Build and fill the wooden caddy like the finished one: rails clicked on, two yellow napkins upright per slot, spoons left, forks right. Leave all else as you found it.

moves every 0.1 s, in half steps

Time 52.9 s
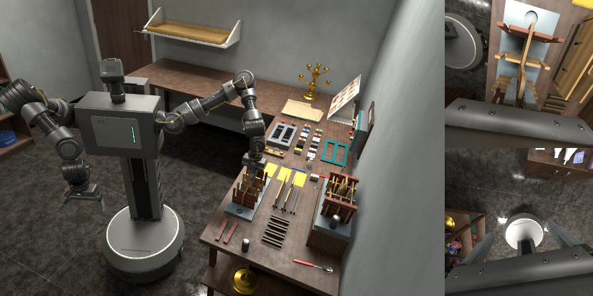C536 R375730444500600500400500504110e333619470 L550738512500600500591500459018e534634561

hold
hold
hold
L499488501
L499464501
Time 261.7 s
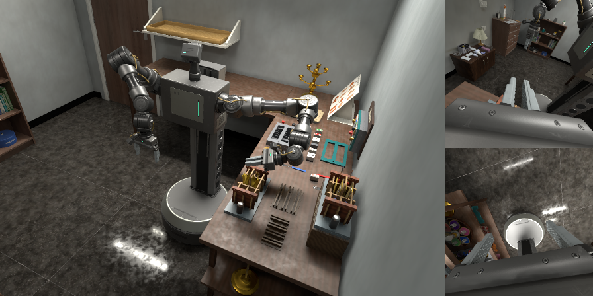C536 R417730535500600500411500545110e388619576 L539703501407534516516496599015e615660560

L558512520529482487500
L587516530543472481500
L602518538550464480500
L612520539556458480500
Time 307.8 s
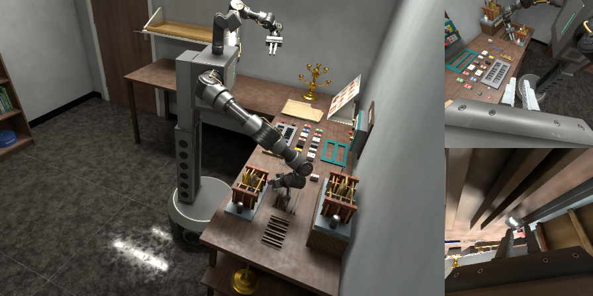C536 R581761533466567566411500455024e558671509 L592648725485560422402502520015e528590771

hold
R500500500500500500476
hold
hold
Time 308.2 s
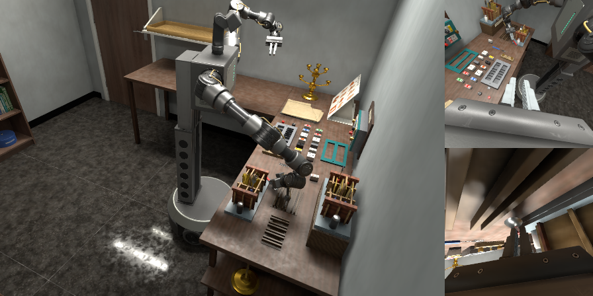C536 R581761533466567566411500455005e558671509 L592648725485560422402502520015e528590771

hold
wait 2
R510478499
R517452498500496500500
R516424496497488497500
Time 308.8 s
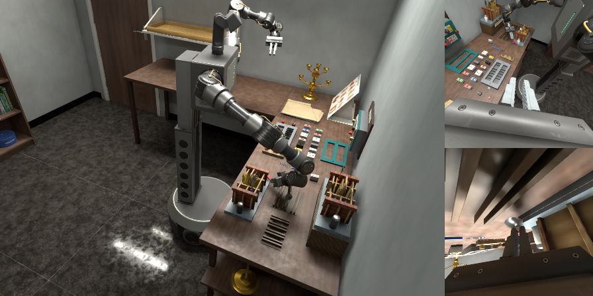C536 R583757532466567566411500454005e559668508 L592648725485560422402502520015e528590771

R503406497496478496500
R493384496494468494500
R486372494493458493500e512376489
R482366493492456494500e510362502
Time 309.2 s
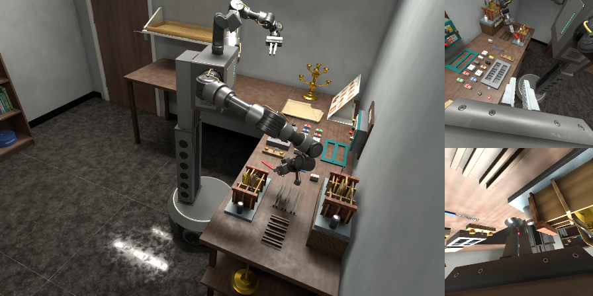C536 R583735531457571555422502437005e560649504 L592648725485560422402502520015e528590771

R480366494492454494500e511356520
R482372493492450491500e509362533
R480384491492444488500e507372543
R479418490493436487500
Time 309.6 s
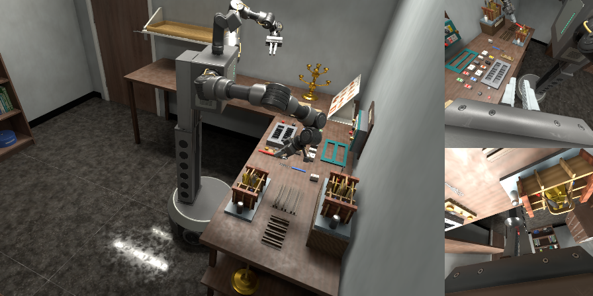C536 R579710530446577534448501415005e561622509 L592648725485560422402502520015e528590771

R479448487495430486500
R479476487496428484500
R482492487498430483500
R485500490499430482500
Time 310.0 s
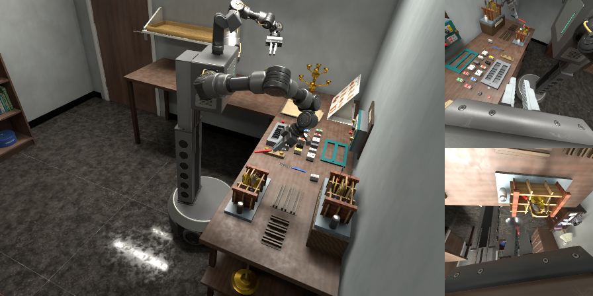C536 R575703528445583508489502401005e560609514 L592648725485560422402502520015e528590771

R486502491502430482500
R486502491505430482500
R487502493506430483500
R489502494507430485500
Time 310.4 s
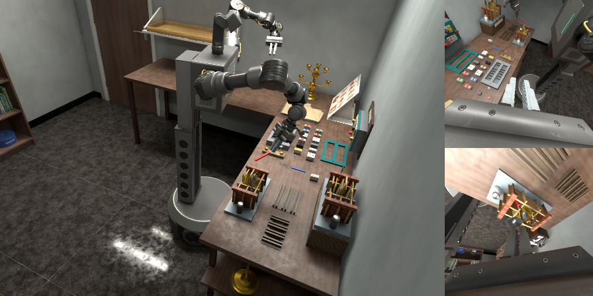C536 R572704526461591483544502410005e556602513 L592648725485560422402502520015e528590771

R487502495510430485500
R487500495512430486500e461494462
R487500498514430489500e459502457
R487502498516430490500e457502458
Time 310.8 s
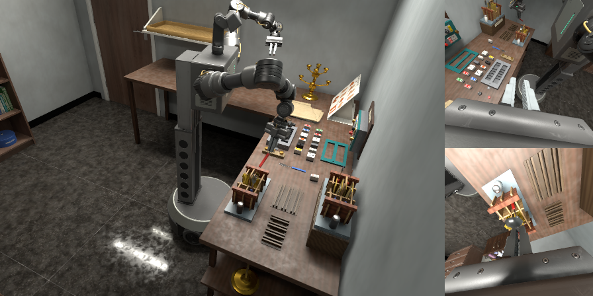C536 R569704525481595476582502442005e549600507 L592648725485560422402502520015e528590771

R487502501517430492500e453502454
R484502501517430495500e450514448
R484500501518430496500e446516449
R483500502518430499500e443528446
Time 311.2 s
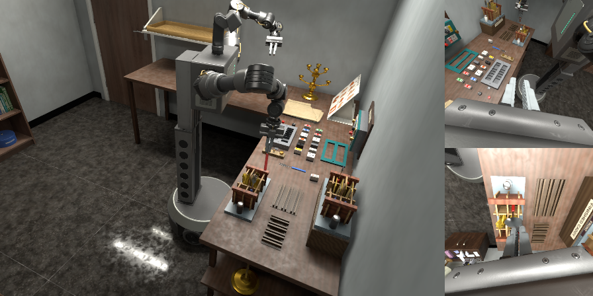C536 R567704525495598481598502483005e539602497 L592648725485560422402502520015e528590771

R483500502517430500500e445538445
R482502504517430503500e449536452
R482500504518428505500e451522463
R480500505518428507500e458516474
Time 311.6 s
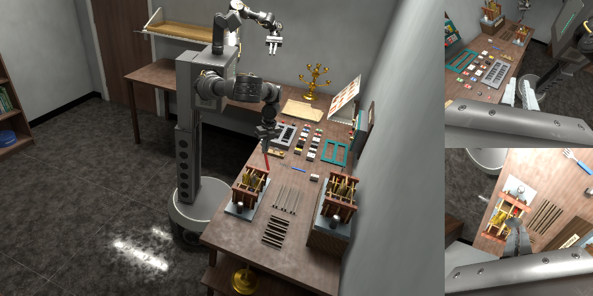C536 R563704526501600494593502538005e528608488 L592648725485560422402502520015e528590771

R479500504515428510500e469514479
R477500502514430512500e480510488
R477500502512430513500e492504494
R476500501512428516500e503502500
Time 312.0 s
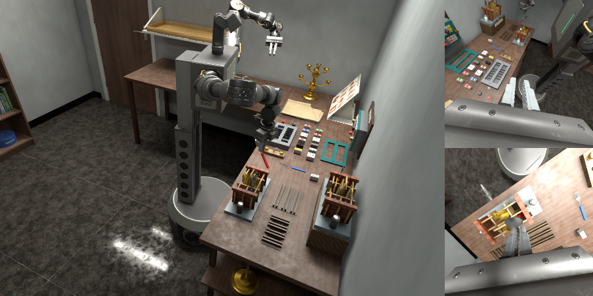C536 R558704527493600503563502578005e524610485 L592648725485560422402502520015e528590771

R475498499510428516500e513496507
R476500498507428519500e524492513
R476502498504430518500e532488519
R475508497504430518500e540492525
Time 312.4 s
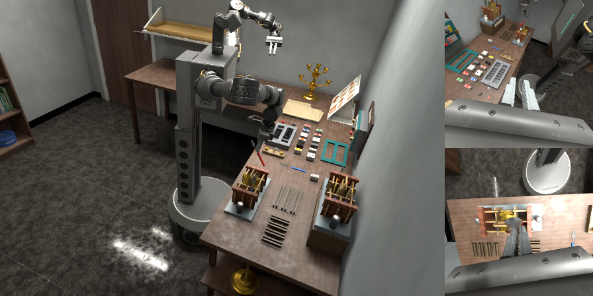C536 R554705526479598502517502598005e528609487 L592648725485560422402502520015e528590771

R476510495501430518500
R476518492498428518500
R479524492497428517500
R480528494497436517500e560498542
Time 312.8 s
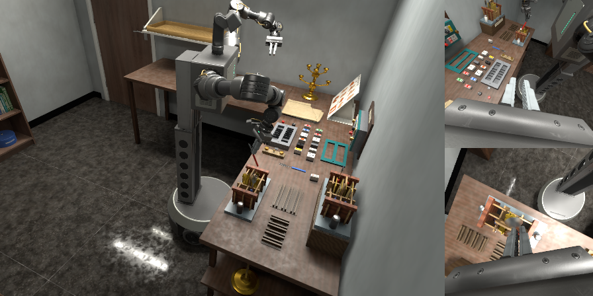C536 R549708525469595489468501595005e538609493 L592648725485560422402502520015e528590771

R485530495495446515500
R490530496497464508500
R494530497498480504500
R496522498
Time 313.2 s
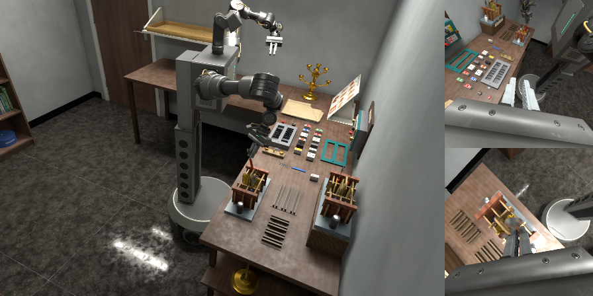C536 R547714524467592477443500582005e547611499 L593648725485560422402502520015e528590771

hold
hold
R500498500
hold
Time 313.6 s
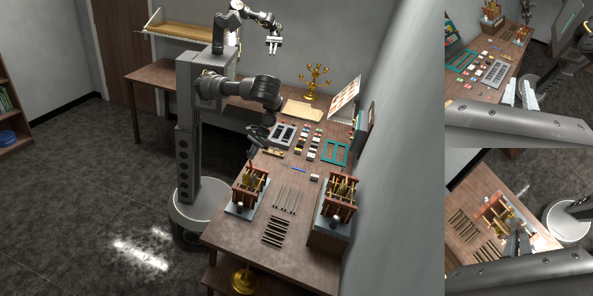C536 R546715524467592477442500582005e548612499 L592648725485560422402502520015e528590771

hold
hold
R503516503497494500500
R506534506494490503500
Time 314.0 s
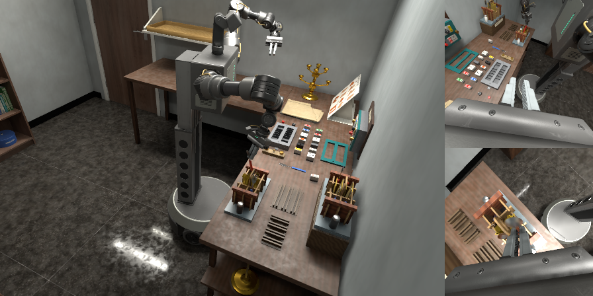C536 R546716524468592476441500581005e549613500 L592648725485560422402502520015e528590771

R508552509494492503500
R510564507
R508570506
R507566504e527552513
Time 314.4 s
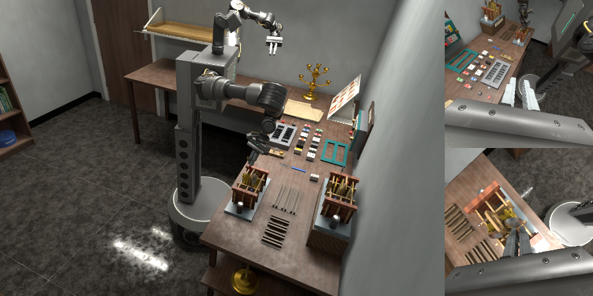C536 R548728526467590473438501579005e557624503 L593648725485560422402502520015e528590771

R504554504
R504540504
R503530503
R503524503
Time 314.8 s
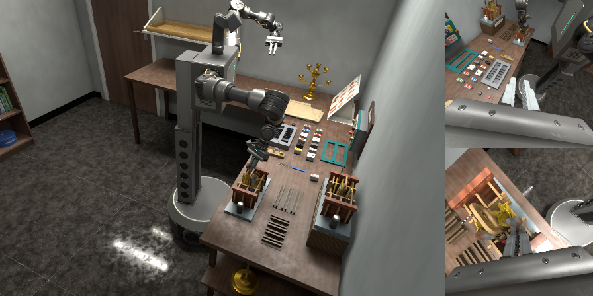C536 R549738526467590473438501579005e560631505 L592648725485560422402502520015e528590771

R501516501
hold
hold
hold
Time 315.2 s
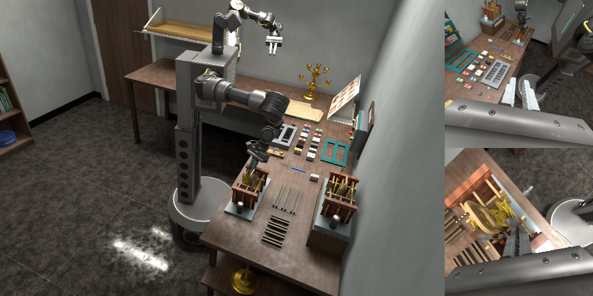C536 R549739527467590473438502579005e561633506 L592648725485560422402502520015e528590771

hold
R501500499
hold
hold
hold
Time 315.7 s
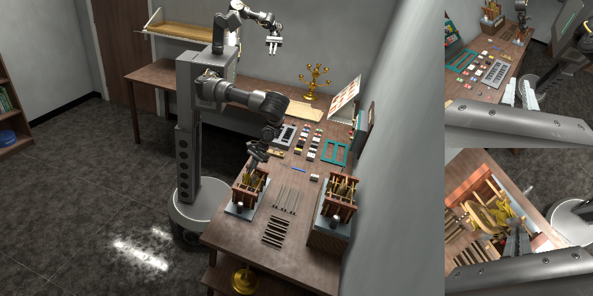C536 R549739526467591473438501579005e561633505 L592648725485560422402502520015e528590771

R500500500500500500524
hold
hold
hold
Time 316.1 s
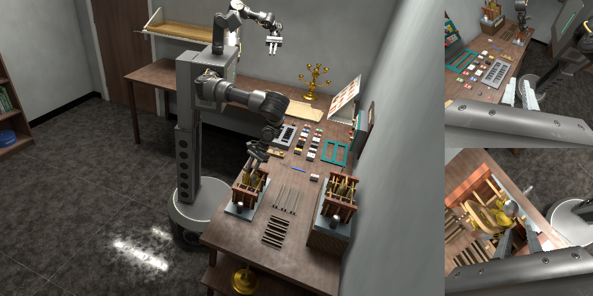C536 R549739526467591473438501579029e561633505 L592648725485560422402502520015e528590771

hold
R503492503
R508480509
R512474510
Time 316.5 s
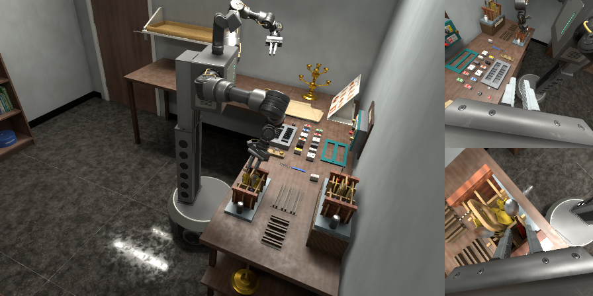C536 R550737527467591473438501579029e561631506 L592648725485560422402502520015e528590771

R511474512
R507482507
hold
hold
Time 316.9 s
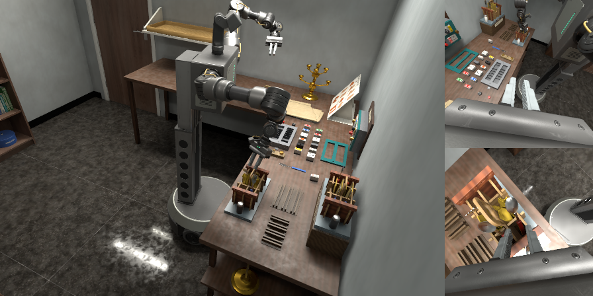C536 R552734529467591473438501579029e561628507 L592648725485560422402502520015e528590771

hold
R521496516503510494495
R546492536506522486500
R574488560512536478500
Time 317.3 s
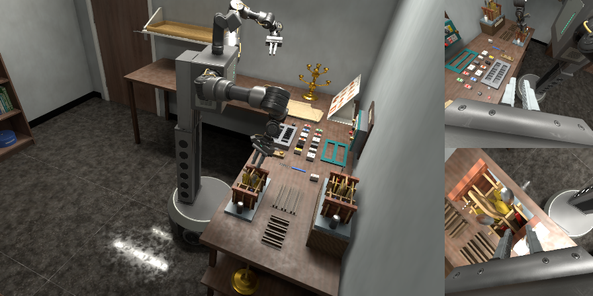C536 R556733532470592477444502583029e561627507 L592648725485560422402502520015e528590771

R593486574515546472500
R604488580515552469500e508492514
R608494582513552468500
R610498583509552466500
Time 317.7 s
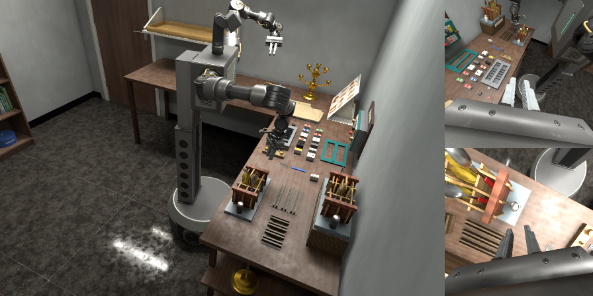C536 R579731550487599496480502598024e563626509 L592648725485560422402502520015e528590771

R611504582505552465500
R606524576502550465500
R597548567499548467500
R586574559498542472500
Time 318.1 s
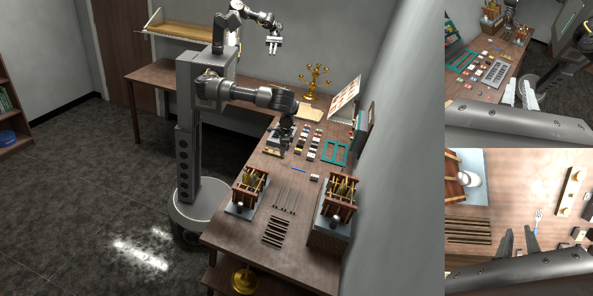C536 R599737564508600497515502599024e570633519 L592648725485560422402502520015e528590771

R577588551496536476500e545574576
R564592544495532477500
R557584540495528480500
R540566528496520484500
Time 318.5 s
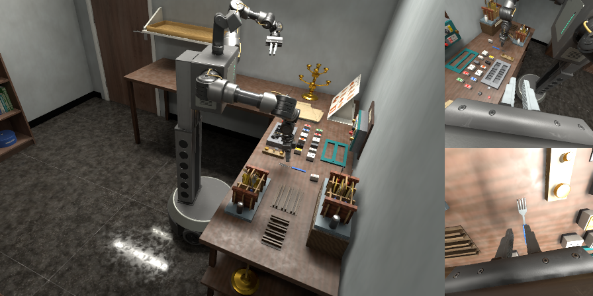C536 R612754573520598491536501593024e578647534 L593648725485560422402502520015e528590771

R528544518497514489500
R513522507
hold
R500502500
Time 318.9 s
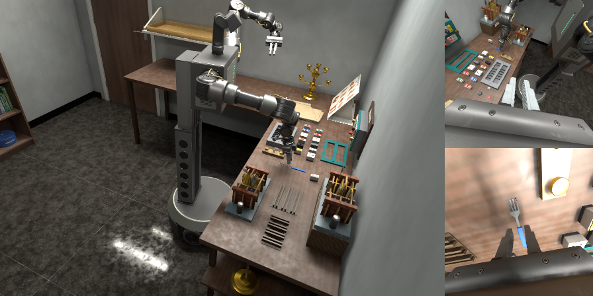C536 R615759575524597489540500591024e579653539 L592648725485560422402502520015e528590771

hold
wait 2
R500520497
R502538496
R502546496
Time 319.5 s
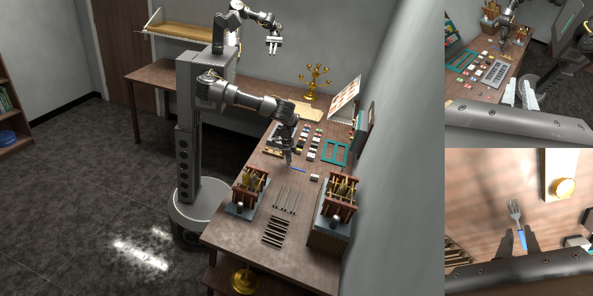C536 R615762575523597489540500591024e579656539 L592648725485560422402502520015e528590771

R502538496
R500522497
R499508499
hold
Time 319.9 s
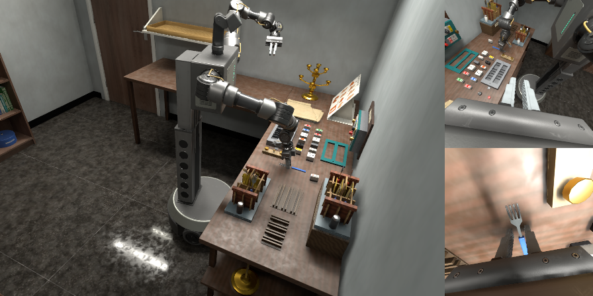C536 R615767574524597489540500592024e578660540 L592648725485560422402502520015e528590771

R500502500500500500476
hold
hold
hold
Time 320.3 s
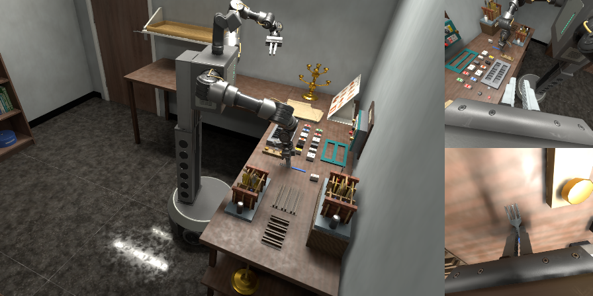C536 R615767574524597490540500592005e578660540 L592648725485560422402502520015e528590771

hold
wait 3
R500478497500502500500
R499452496
R500420497e505436487
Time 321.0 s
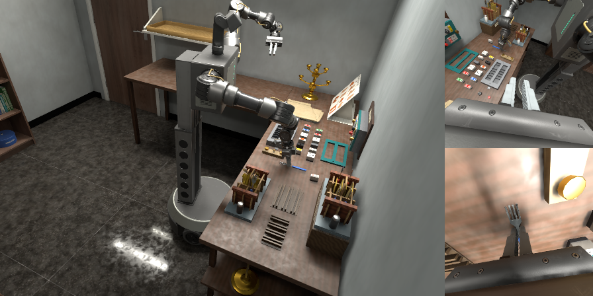C536 R615763574524597489541500591005e578657539 L593648725485560422402502520015e528590771

R499402499
R501382501
R500374500
R500368500
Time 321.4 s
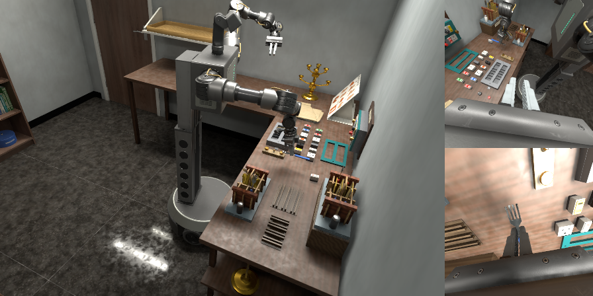C536 R615741574524597489541500591005e578640535 L592648725485560422402502520015e528590771

R500366500e486398491
R500366500e482396495
R497368497
R486376488504508504500e465404484
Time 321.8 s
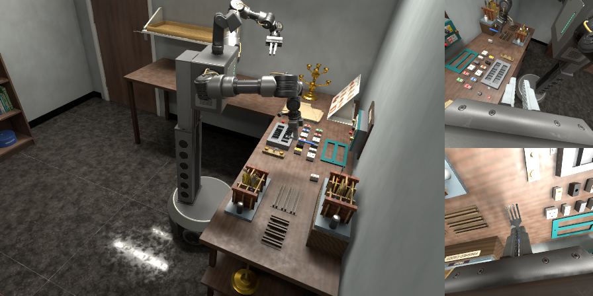C536 R615714574524597489541500591005e574620533 L592648725485560422402502520015e528590771

R469392474510518510500e453406471
R440430446519532520500e442442431
R414472424529546528500e433488392
R400498410533554532500
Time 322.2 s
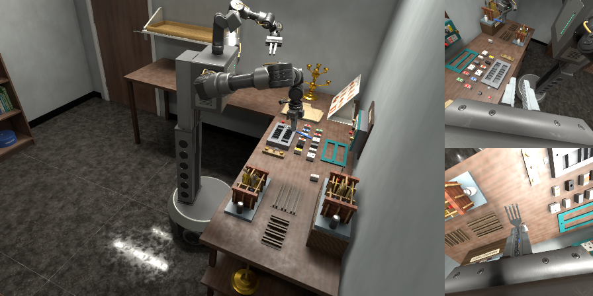C536 R605698565511599497559495581005e563608520 L592648725485560422402502520015e528590771

R396504408535556533500
R397502413535556533500
R399500417536556532500
R400498416538556528500
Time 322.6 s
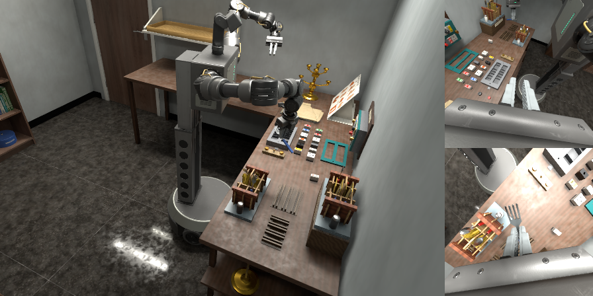C536 R584698547493598521586495551005e543615494 L593648725485560422402502520015e528590771

R403498416541554522500
R407498414542554512500e322562410
R411498416544554505500e306572428
R413494417545554501500
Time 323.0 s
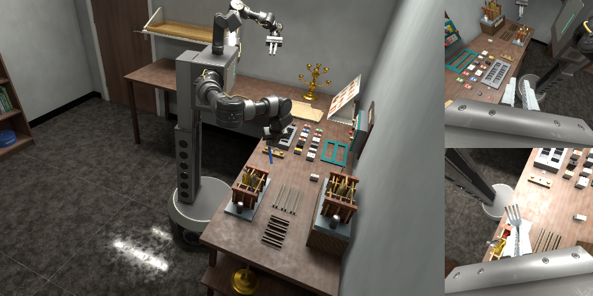C536 R568697532495588547598496518005e508628475 L593648725485560422402502520015e528590771

R413494417547554500500
R417492416545554498500
R420498416544554497500
R432526426537546498500
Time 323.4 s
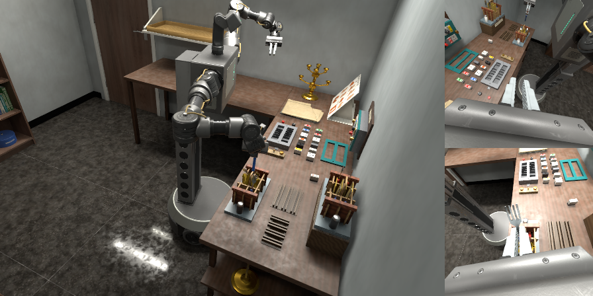C536 R551696515519568571597496478005e470644474 L592648725485560422402502520015e528590771

R449556444528534501500
R472572468516518502500
R492572488
R501558499500502500500
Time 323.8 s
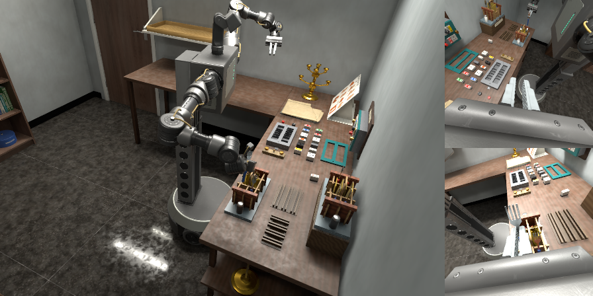C536 R541709505534555576591501458005e460648476 L592648725485560422402502520015e528590771

R501540501
R499522501
R499508501
hold
